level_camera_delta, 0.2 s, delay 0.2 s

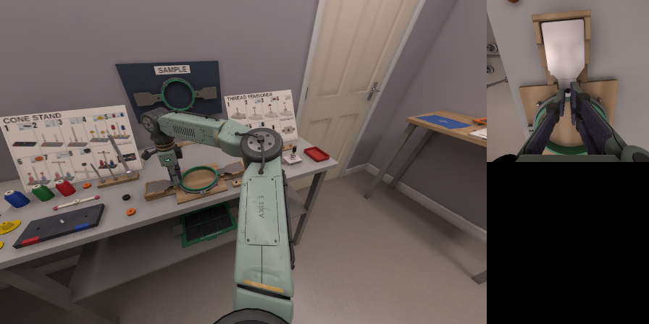R -273 444 498, 0 100 0, -30 0 96, 8. Base. Camera 481, 0 59 81, 100 0 0

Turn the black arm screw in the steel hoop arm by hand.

R501500497500550500497 B500500500
